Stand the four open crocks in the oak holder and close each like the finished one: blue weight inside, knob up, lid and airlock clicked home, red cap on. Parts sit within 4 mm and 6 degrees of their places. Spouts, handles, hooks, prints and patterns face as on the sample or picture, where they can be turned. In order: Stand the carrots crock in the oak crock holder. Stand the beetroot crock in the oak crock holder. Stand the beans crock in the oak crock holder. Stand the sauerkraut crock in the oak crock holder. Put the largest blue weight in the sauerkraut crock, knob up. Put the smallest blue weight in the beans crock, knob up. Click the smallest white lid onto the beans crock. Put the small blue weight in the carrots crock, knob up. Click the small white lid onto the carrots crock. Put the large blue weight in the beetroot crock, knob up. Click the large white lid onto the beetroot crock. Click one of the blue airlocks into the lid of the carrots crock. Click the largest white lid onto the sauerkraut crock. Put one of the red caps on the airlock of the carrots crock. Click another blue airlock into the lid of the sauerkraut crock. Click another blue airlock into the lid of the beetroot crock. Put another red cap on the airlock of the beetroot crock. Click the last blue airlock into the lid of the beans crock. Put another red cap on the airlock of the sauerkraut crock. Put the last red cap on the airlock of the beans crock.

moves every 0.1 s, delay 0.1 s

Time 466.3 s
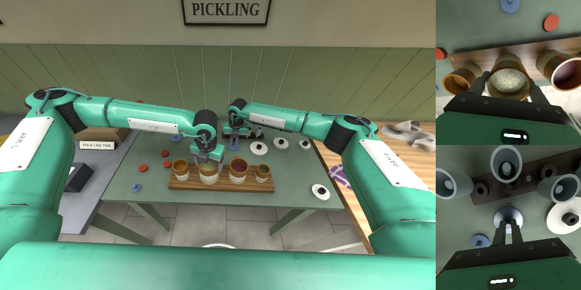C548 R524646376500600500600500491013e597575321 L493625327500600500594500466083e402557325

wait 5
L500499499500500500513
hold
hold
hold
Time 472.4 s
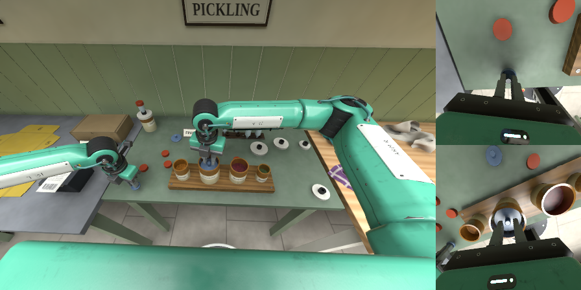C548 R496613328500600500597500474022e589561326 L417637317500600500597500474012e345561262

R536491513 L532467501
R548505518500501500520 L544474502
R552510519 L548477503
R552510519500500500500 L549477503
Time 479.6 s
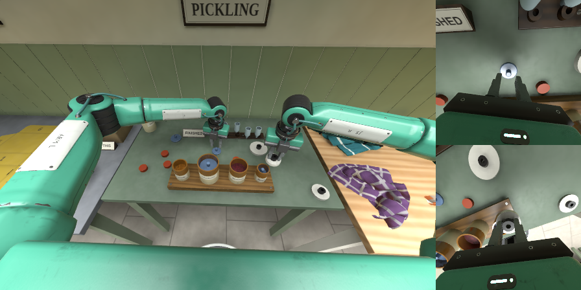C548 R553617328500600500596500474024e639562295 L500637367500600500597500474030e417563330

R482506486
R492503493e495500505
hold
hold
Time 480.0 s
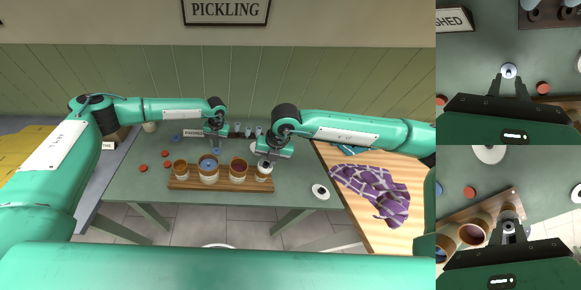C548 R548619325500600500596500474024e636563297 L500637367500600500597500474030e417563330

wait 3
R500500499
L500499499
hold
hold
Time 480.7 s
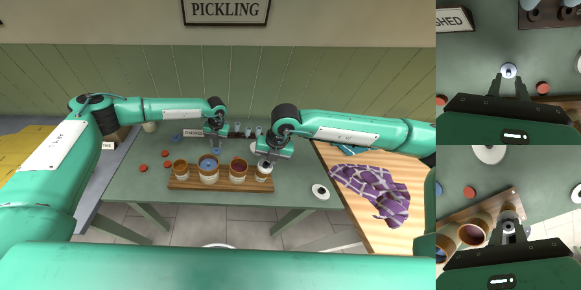C548 R548619325500600500596500474024e637563297 L501637367500600500597500474030e417563330

hold
R499502500 L499509500
R499504500 L499517500
R499504500 L499518499
R500504499 L499512499
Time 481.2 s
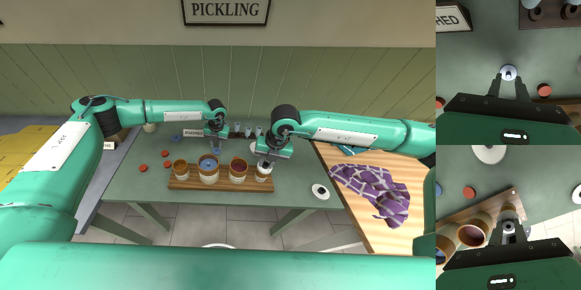C548 R548621325500600500596500474024e636563297 L501642367500600500597500474030e418566330

R500506499 L499506499
R499507499
R499506499
hold
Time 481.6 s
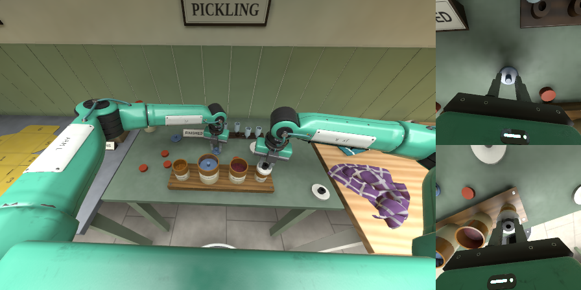C548 R548622325500600500596500474024e637564298 L500644368500600500597500474030e418568331

hold
hold
R499503499
R499499499
R499496499
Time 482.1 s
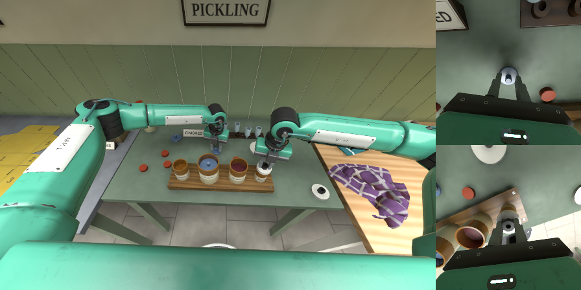C548 R548622325500600500596500474024e636564298 L500645368500600500597500474030e418568330

R499493499
R499493499
hold
R500499499
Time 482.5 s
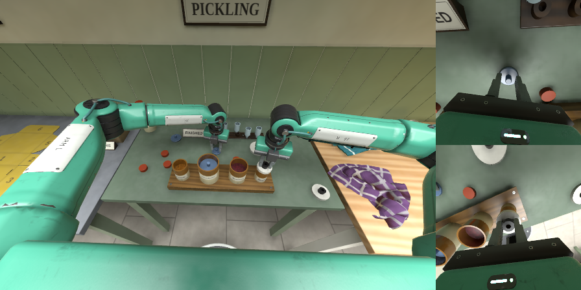C548 R548620325500600500596500474024e636563297 L500644367500600500597500474030e418567330

hold
hold
hold
L500499499500500500479
R499501499
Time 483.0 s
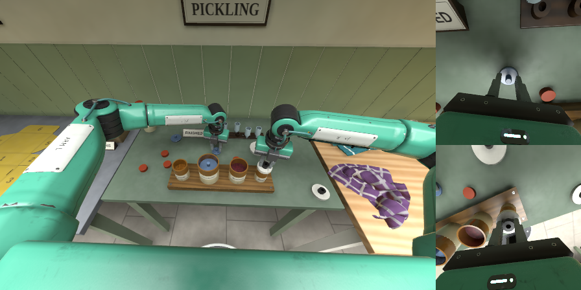C548 R548620325500600500596500474024e636563297 L500644367500600500597500474030e418567330

R499502499
R499504499
R499506499
R499507499 L499499499500500500496
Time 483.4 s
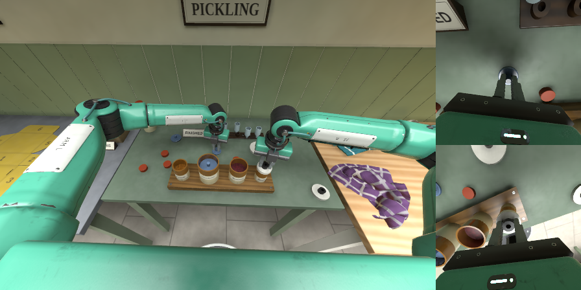C548 R548622325500600500596500474024e636564297 L501644367500600500597500474013e418567330

R500506499
hold
R500506499
hold
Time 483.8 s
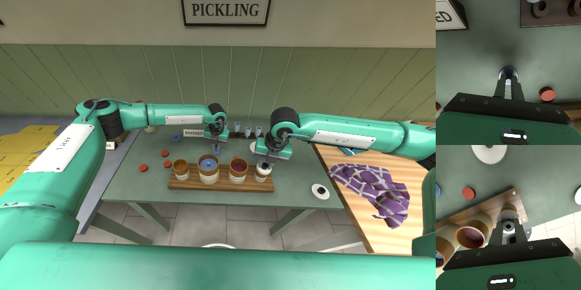C548 R548622326500600501596501474024e637565297 L501644368500600500597500474013e418568331

hold
R500503498
R500499499
R500495499
R499493499
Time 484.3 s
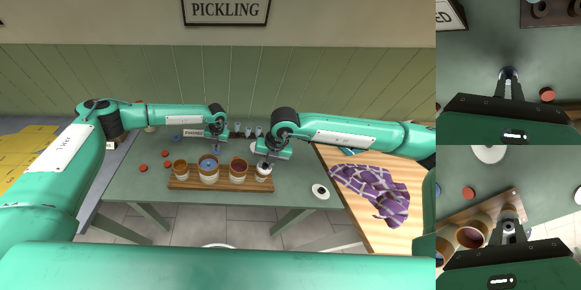C548 R548622325500600500596500474024e636564297 L501644367500600500597500474013e418567330

R499494498
hold
hold
hold
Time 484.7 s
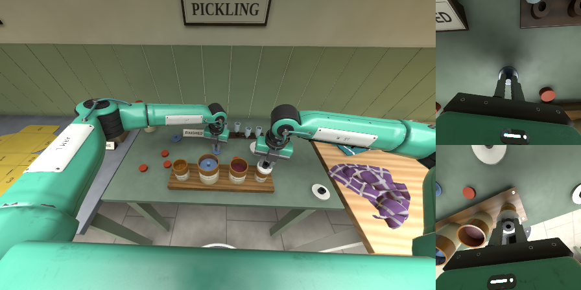C548 R548620325500600500596500474024e636564297 L500644367500600500597500474013e418567330

hold
R499500499
R499502499
R499504499
R500506499
R500507499
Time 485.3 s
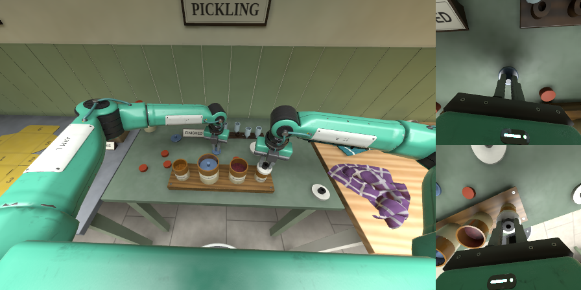C548 R548622325500600500596500474024e636565297 L500644367500600500597500474013e418567330

R499506499
hold
hold
R500502499
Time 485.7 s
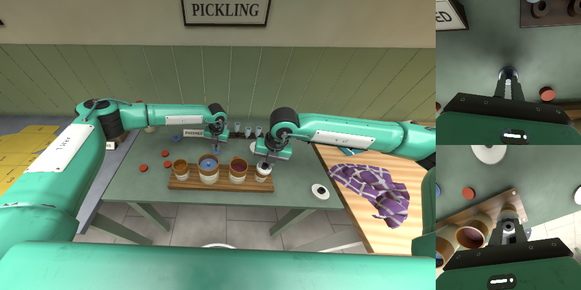C548 R548622325500600501596500474024e636565298 L501644368500600500597500474013e418568331

R500499499
R500495499
R499493499
R499494499
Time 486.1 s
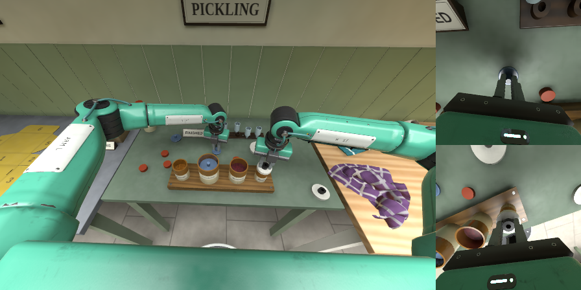C548 R548621325500600500596500474024e636564297 L501644367500600500597500474013e418567330

hold
hold
hold
R499500499
R499501499499500500500
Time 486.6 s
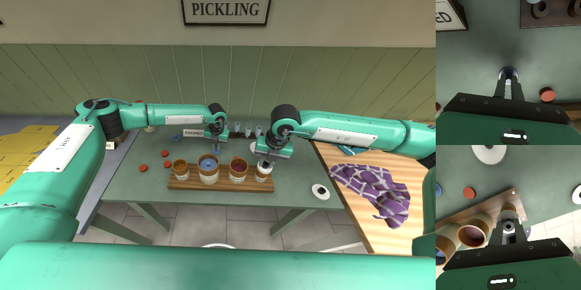C548 R548620325500600500596500474024e636564297 L500644367500600500597500474013e418567330

R499502499
R499503499
R499506498e499499501
R500508498e500500500
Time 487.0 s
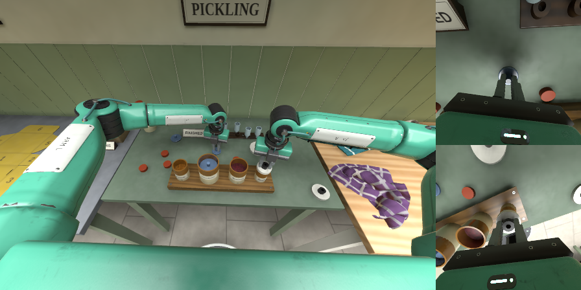C548 R548622325500600499596500474024e636564298 L500644367500600500597500474013e418567330

R500506499e500503500
hold
hold
hold
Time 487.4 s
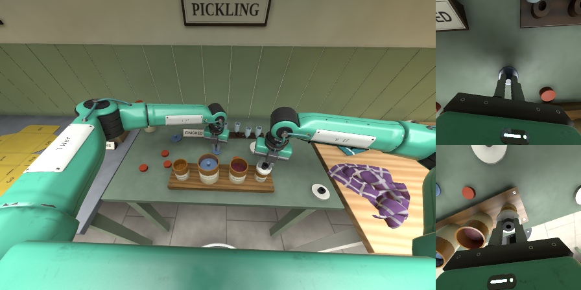C548 R548622325499600500596501474024e637564297 L501644368500600500597500474013e418567330

R500499498 L499495500
R500495498 L499487499
R499491499501500499500 L497472497
R499490498 L493460492
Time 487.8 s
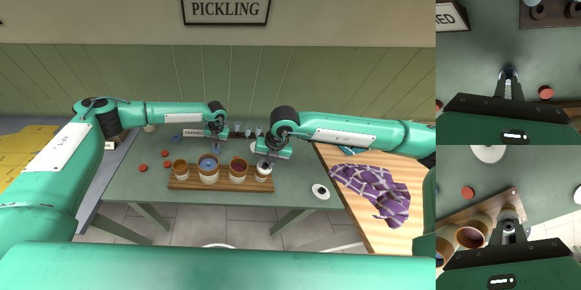C548 R548621325500600499596500474024e636563297 L500638367500600500597500474013e417564330

L485459483
L477463474
L471468470
L469469468e465482486
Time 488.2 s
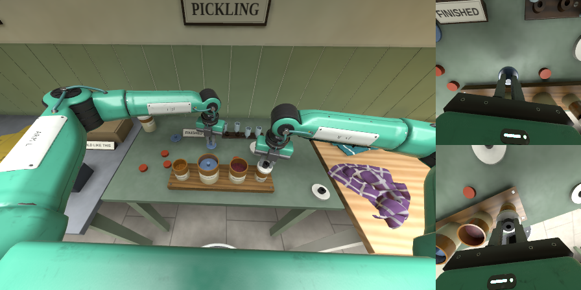C548 R548619325500600500596500474024e636562297 L491622358500600501597500474013e404555326

L469471467e466481484
R499499499 L469474466
L467484464
L465493462
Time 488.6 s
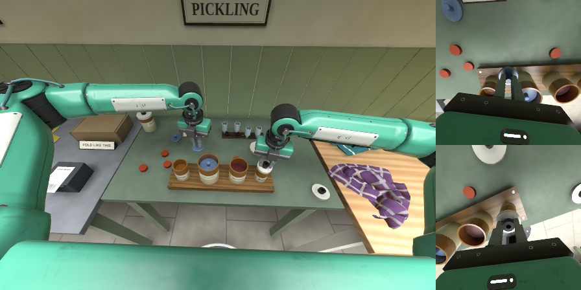C548 R548619325500600500596500474024e636563298 L478612344500600501597500474013e389549319

L464502462
L468508465
L478509476
L489506487
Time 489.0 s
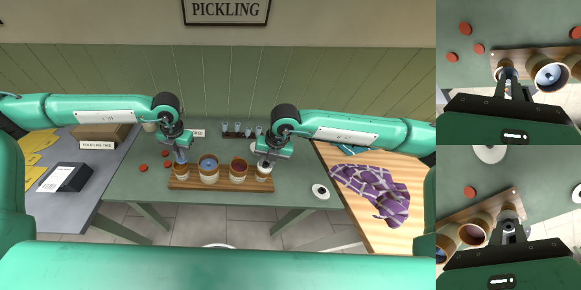C548 R548619325500600500596500474024e637563298 L465615330500600500597500474013e375551309

L497502495
L500500498
hold
hold
R500500499496500501500
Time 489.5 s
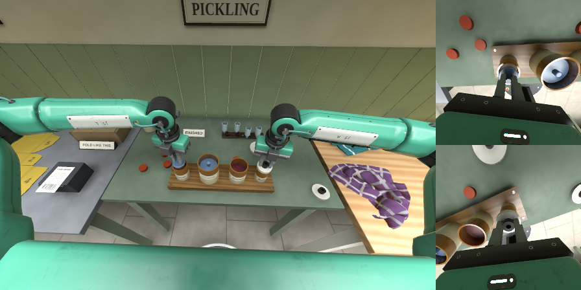C548 R548619325500600500596500474024e636563298 L464615329500600500597500474013e374551308

R500501500491500501500
R500502500493500501500
R500502499
R500503499
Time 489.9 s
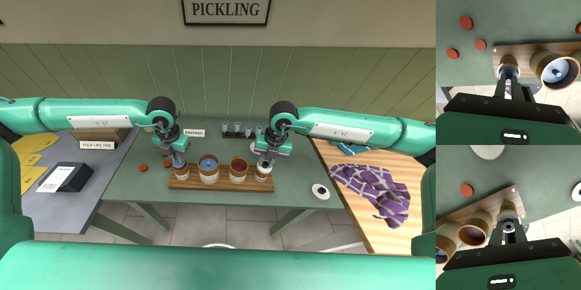C548 R548620325499600491597499474024e636564298 L464615329500600500597500474013e374551308

R500504499
R500506499
R500507499
R500506499
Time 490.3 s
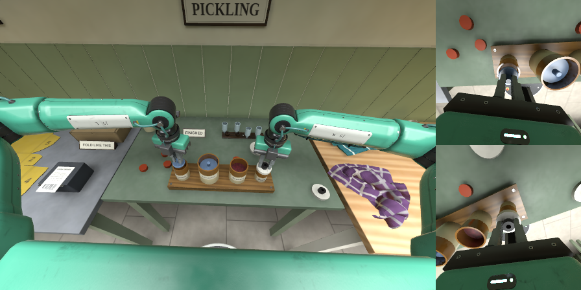C548 R548622325499600491596498474024e636564299 L464615329500600500597500474013e374551308

hold
hold
R500503499
R500499499
R500496499 L500499499
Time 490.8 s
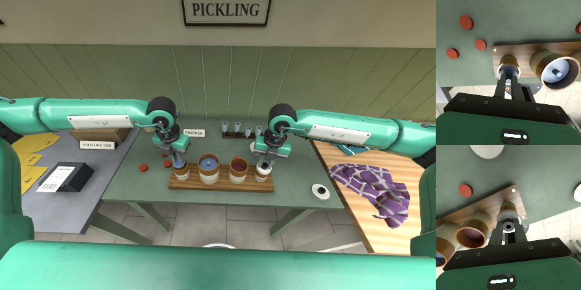C548 R548622325499600491596498474024e636565299 L464615329500600500597500474013e374551309

R501493499
R500493498
hold
R500499499
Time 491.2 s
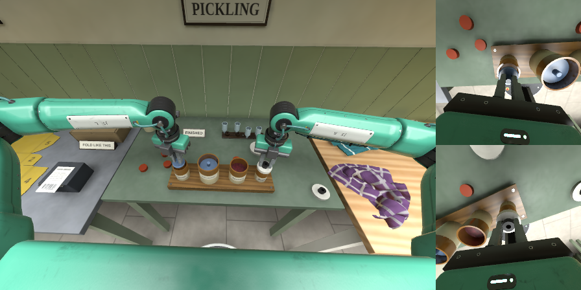C548 R548620325499600491597499474024e636564298 L464615329500600500597500474013e374551308

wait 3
R500500499
R500501500
R501502500
R500504499
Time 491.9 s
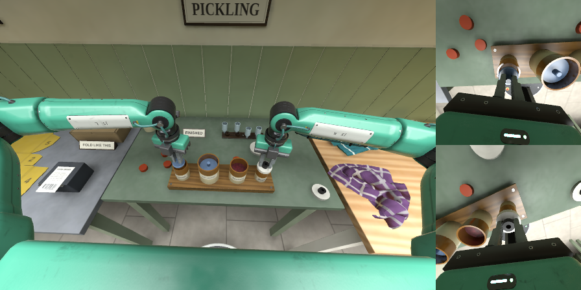C548 R548620325499600491597499474024e636564298 L464615329500600500597500474013e374551308

R500506499
R500507499
R500506499
hold
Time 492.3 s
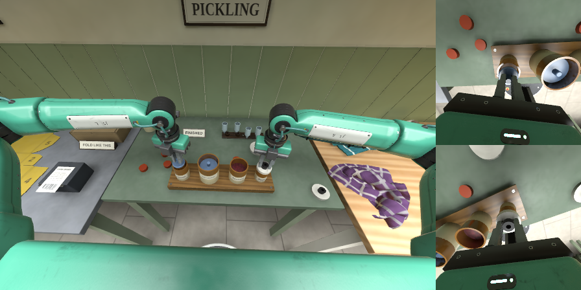C548 R548622326499600492596499474024e636565299 L464615329500600500597500474013e374551309

hold
R500502498
R500498498
R500495499
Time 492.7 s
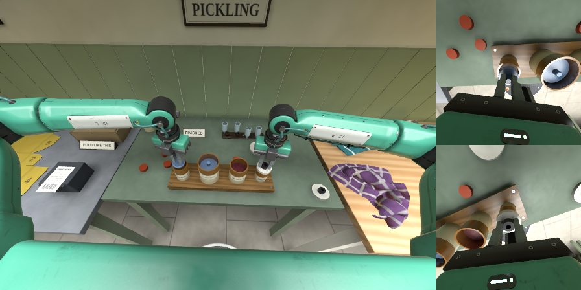C548 R548622325499600492596499474024e636565298 L464615329500600500597500474013e374551308

R500492499
hold
hold
R500499499
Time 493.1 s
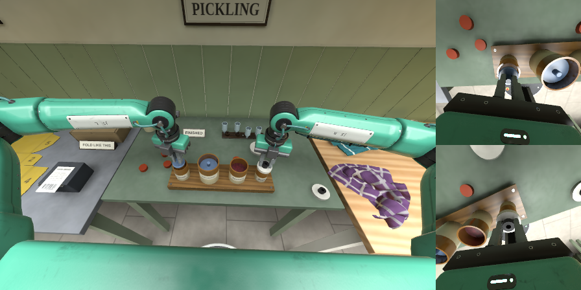C548 R548620325499600491596499474024e636564298 L464615329500600500597500474013e374551308

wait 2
R500500499499500501500
R500501499498500501500
R500502500498500501500
R500504499
